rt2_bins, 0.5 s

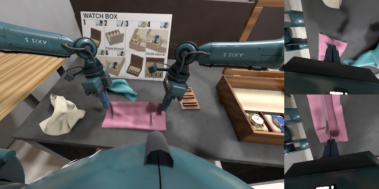R 382 -50 50, -30 20 -93, 95 8 -29, 2. L 373 174 53, -30 -21 -93, 95 -3 -30, 2. Base. Head 6 49. Camera 107 8 430, 66 7 -75, 10 -100 0

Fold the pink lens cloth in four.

0 139 128 114 127 138 128 255 139 128 113 127 138 127 255 128 128 128 128 128
